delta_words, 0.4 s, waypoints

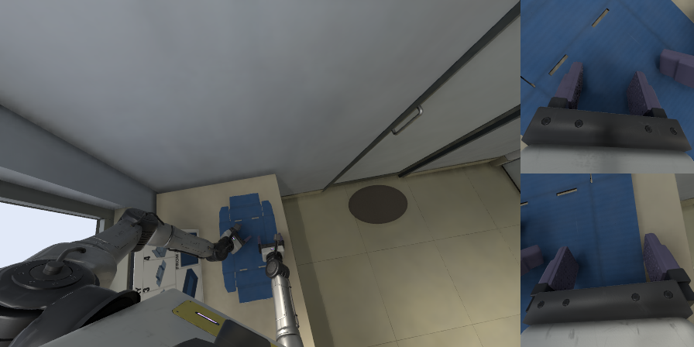R 46 974 47, -14 67 73, 99 4 14, 88. L -80 973 74, 55 68 48, 65 0 -76, 60. Base. Head 23 69. Camera 998, 0 93 36, 100 0 0

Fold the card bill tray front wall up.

R left 4 near 3 tipaway 0 close 2 L left 3 near 2 B500500500
